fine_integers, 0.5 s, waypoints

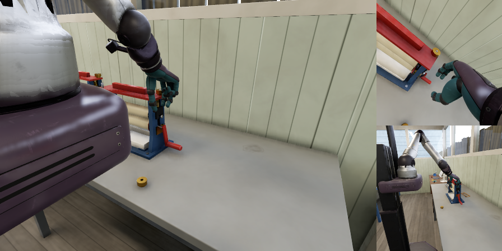R 450 115 205, -1 0 -100, 100 7 -1, 44, tips 14 17 124, 24 76 125, 7 76 125, -10 40 66, -21 39 59. Base. Camera -15 -266 397, 79 47 -40, 52 -85 2
45022,11466,20550,-21456,-22904,68,4395,1449,1735,12403,2415,7615,12504,668,7645,12488,-988,4015,6588,-2102,3894,5944,0,0,0

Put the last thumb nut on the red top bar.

36608,9235,10767,-13404,-28435,-76,4412,1449,1738,12405,2412,7621,12502,665,7651,12485,-993,4025,6575,-2099,3859,5952,3,-7,0
